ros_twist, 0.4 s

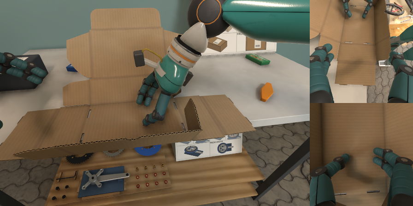R 467 -29 802, 7 47 -88, 100 1 8, 51, tips 0 -34 144, 12 34 146, -12 34 146. L 440 199 892, 0 -71 -70, -100 0 0, 125, tips 0 72 145, 12 -70 146, -12 -70 147. Base. Head -8 39. Camera 191 -13 1045, 77 -11 -63, -14 -99 0

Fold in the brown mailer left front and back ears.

right_twist: {linear: {x: 0.000, y: 0.000, z: 0.000}, angular: {x: 0.00, y: 0.00, z: 0.00}}
right_gripper: {position: 0.052}
right_thumb: {thumb_x: 0.000, thumb_y: 0.000, thumb_z: 0.004}
right_index: {index_x: 0.000, index_y: 0.000, index_z: 0.000}
right_middle: {middle_x: 0.000, middle_y: 0.000, middle_z: 0.000}
left_twist: {linear: {x: 0.004, y: 0.029, z: -0.037}, angular: {x: -0.17, y: 0.02, z: -0.01}}
left_gripper: {position: 0.126}
left_thumb: {thumb_x: 0.000, thumb_y: 0.011, thumb_z: -0.007}
left_index: {index_x: 0.000, index_y: -0.020, index_z: -0.007}
left_middle: {middle_x: 0.000, middle_y: -0.016, middle_z: -0.007}
cmd_vel: {linear: {x: 0.000, y: 0.000}, angular: {z: 0.000}}
head: {pan: 0.00, tilt: 0.00}
